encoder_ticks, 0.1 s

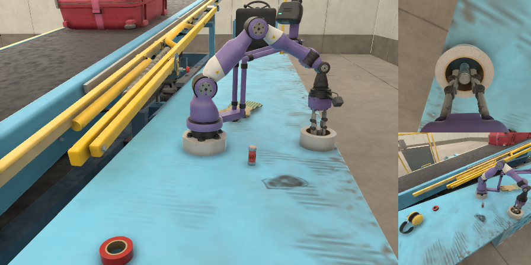R joints -61 36 89 10 54 71, 208 318 801, 10 -3 -99, -31 -95 0, 21. Camera 801 -568 1186, -77 52 -36, 57 82 -1
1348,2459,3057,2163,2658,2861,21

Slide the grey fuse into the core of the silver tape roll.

1349,2461,3058,2163,2656,2861,34
